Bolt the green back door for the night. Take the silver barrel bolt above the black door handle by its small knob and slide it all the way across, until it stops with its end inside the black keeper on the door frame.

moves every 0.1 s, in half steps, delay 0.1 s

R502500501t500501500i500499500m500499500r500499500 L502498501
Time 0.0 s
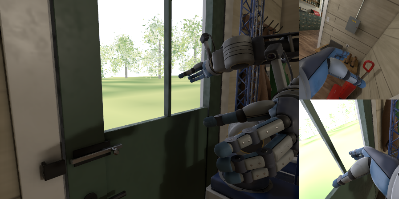C508 R534503419420539546550500587080t513490603i518589604m503590605r489590602e639490364 L520519304406529518517495598081t513510603i518411604m503411605r489410602e636463332

R491500493506496492500t500512501i500488501m500488500r500488500
R476502478515490478500t500511501i500486501
R457508463527482463500t500514501i500487501m500488500r500489500
R445512451539474452500t500512500i500490500m500488500r500489500
R438518443544470448500t500506500i500498500m500498500r500494500
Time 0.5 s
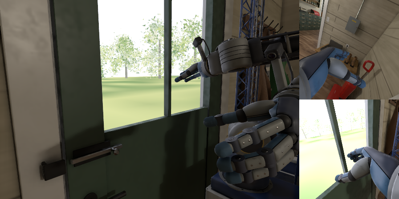C508 R527505413425548545538477589060t513503605i518574606m503577605r490577602e635486365 L520519303406529518517495598081t513510603i518411604m503411605r489410602e636463332

R437522442547468448500t501520498i500489499m500494499r500493500
R437526442547466448500t500506500i500497500m500498500r500497500e446464503
R438528443547464448500t501520497i500488499m500491499e448468502
R441532445548464449500t500493500i500502500m500498500
R444538448547464451500i500503500
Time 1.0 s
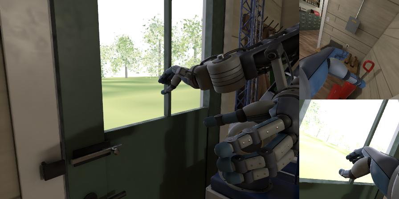C508 R510512397439562549488432572031t513521604i518563605m503568605r490570602e621476367 L520519303406529518517495598081t513510603i518411604m503411605r489410602e636463332

R446542452547462451500
R448544453548462449500
R451548456548460449500
R453550460547460451500
R457554463546458452500e430480526
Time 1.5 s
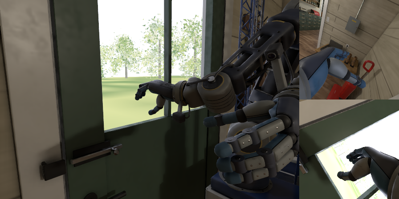C508 R495525384451564559434429523045t513510604i518568605m503569605r490569602e602467372 L520519303406529518517495598081t513510603i518411604m503411605r489410602e636463332

R461556466544458451500e433484529
R464558471544456451500
R466560475543452450500
R472560480539452454500
R478556485535454459500
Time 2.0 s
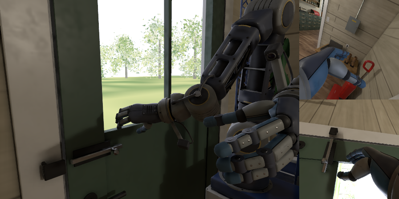C508 R485541375454560566411469466045t513510604i518568605m503569605r490569602e583462382 L520519303406529518517495598081t513510603i518411604m503411605r489410602e636463332

R485548493527460466500
R490536497520468475500
R496522499512480484500
R499508502
hold
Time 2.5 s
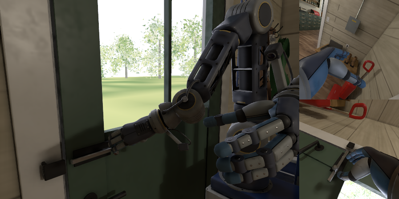C508 R481551373450558564421499438045t513510604i518568605m503569605r490569602e572462388 L520519303406529518517495598081t513510603i518411604m503411605r489410602e636463332

hold
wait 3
R503498502
hold
R503496502
hold
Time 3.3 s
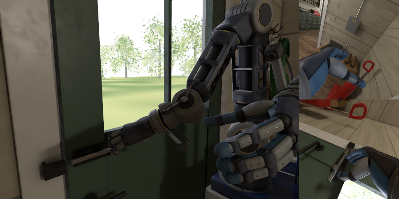C508 R481551374450559564421500438045t513510604i518568605m503569605r490569602e572462388 L520519303406529518517495598081t513510603i518411604m503411605r489410602e636463332

hold
R489514517t500506500i500495500m500495500r500495500
R477526533
R474530536i500495500r500495500
R479526532t500504500m500499500r500497500e445510543
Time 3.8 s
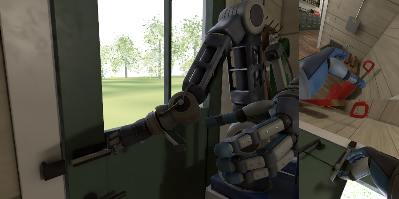C508 R478554377450559564421500438039t513514604i518565605m503565605r490566602e567463392 L520519304406529518517495598081t513510603i518411604m503411605r489410602e636463332

R484520526t501513498i500493499m500497500
R488512518t500504500i500497500m500499500
R495506509t499498500i500501500
Rt499493501
hold
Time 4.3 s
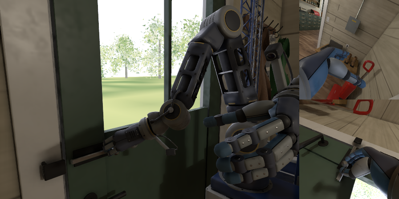C508 R474559383450559564421500438027t513521604i518560605m503563605r490563602e557465400 L520519304406529518517495598081t513510603i518411604m503411605r489410602e636463332

hold
Rt500505500i500495500m500496500r500495500
Rt500505500
Rt500505500i500495500m500496500r500494500
Rt500504500i500495500m500496500r500494500
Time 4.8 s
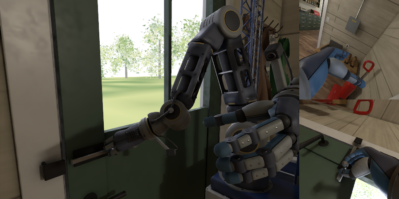C508 R474559383450559564421500438026t513520604i518558605m503560605r490559602e557465400 L520519304406529518517495598081t513510603i518411604m503411605r489410602e636463332

Rt500504500i500495500m500496500r500494500
R502498501i500495500m500496500r500494500
Rt500503500i500499500m500496500r500494500
Rt500503500m500496500r500494500
Rt500504500m500496500r500494500
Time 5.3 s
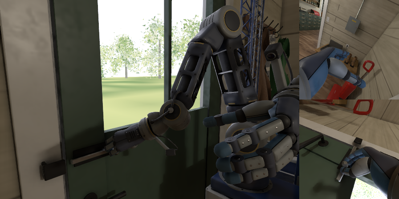C508 R474559382450559564421500438017t513524604i518555606m503555605r490551603e557465400 L520519303406529518517495598081t513510603i518411604m503411605r489410602e636463332

Rt500499500m500496500r500494500
Rt500501500i500498500m500501500r500498500
Rt501510497i500493498m500499499r500502499
Rt502519493i499488496m500496498
Rm500495498
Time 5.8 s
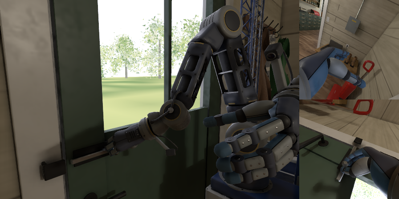C508 R474559383450559564421500438015t513526604i518554606m503552605r490545602e557465400 L520519303406529518517495598081t513510603i518411604m503411605r489410602e636463332

R500498500t502516494
R493498492
R484498485t502517494i500488496
R476498478t503519493i500487496m501496499
R471498472t503517494i500488496
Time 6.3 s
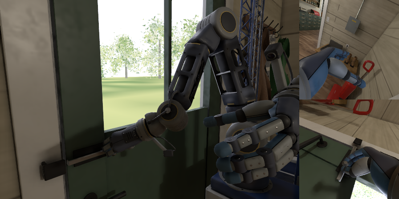C508 R472559381450559564421500438012t512528604i517554605m503551604r490548602e554466401 L520519304406529518517495598081t513510603i518411604m503411605r489410602e636463332

R471498472t502516495i499489497m500497499
R475498477t503518493i499488496m500496498
R481498482t503521492i499486495
R486498486t503519493i499487495
R490498490t503517494i499488496m500497499
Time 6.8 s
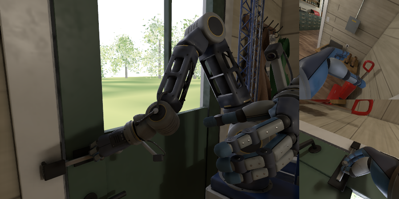C508 R464559374450559564421500438011t512528604i518554605m503550604r490548602e545469402 L520519304406529518517495598081t513510603i518411604m503411605r489410602e636463332

R492498494t502516494i499489496m500498499
Rt503518493
Rt503522491i499489496
Rt504525490i499489496m501498499
Rt504526489i499488496
Rt503520493i499491497
R500498497t501507498i500497499m500499500
R501496498t500499500i500501500m499501500r500501500
R504494498t500497500i500503500m499503500r500504500
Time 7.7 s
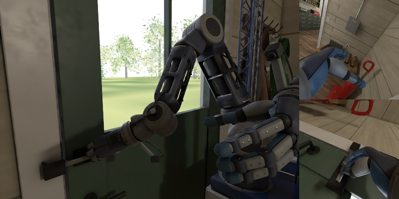C508 R463559373450559564421500439013t512525604i518552605m504549604r490548602e543470402 L520519304406529518517495598081t513510603i518411604m503411605r489410602e636463332

R509492495t500496500i500505500m499506500r500506500
R521478481t500484500i500518500m500518501r500520500
R534462463t501483500m500519501r500518501
R544448448t501487500m501515501
R549442442i500505500r500508500
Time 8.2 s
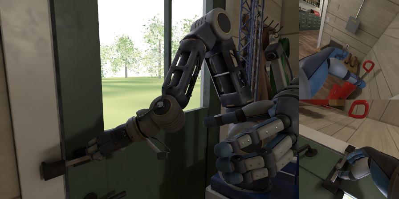C508 R468553367450559564421500438045t512510605i518569605m503567605r489566602e549467398 L520519303406529518517495598081t513510603i518411604m503411605r489410602e636463332

R551444443t500499500m500503500
R544450451
R532462464m500501500
R522474476
R513486490
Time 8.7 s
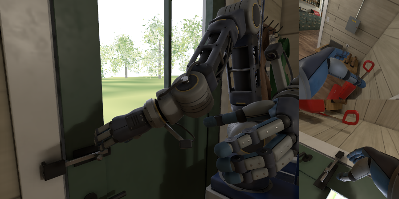C508 R479541353450559564421500438052t513507605i518572605m503571605r489572602e566463389 L520519304406529518517495598081t513510603i518411604m503411605r489410602e636463332

hold
hold
hold
hold
hold
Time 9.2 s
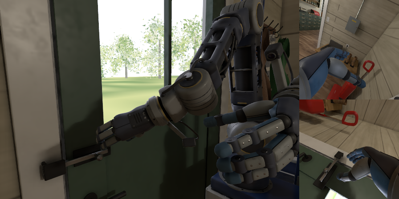C508 R480540352450559564421500438052t513507605i518572605m503571605r489572602e568463388 L520519303406529518517495598081t513510603i518411604m503411605r489410602e636463332

hold
hold
hold
hold
hold
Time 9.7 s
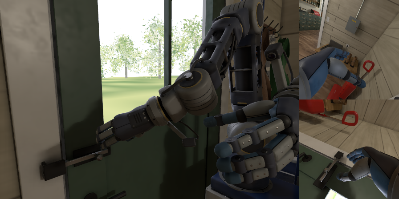C508 R480540352450559564421500438052t512507605i518572605m503571605r489572602e568463388 L520519303406529518517495598081t513510603i518411604m503411605r489410602e636463332

hold
hold
hold
hold
hold
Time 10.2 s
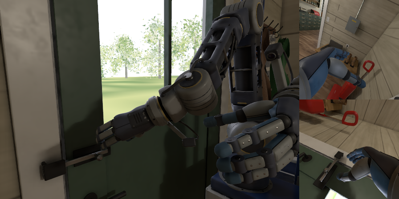C508 R480540352450559564421500438052t512507605i518572605m503571605r489572602e568463388 L520519303406529518517495598081t513510603i518411604m503411605r489410602e636463332

done
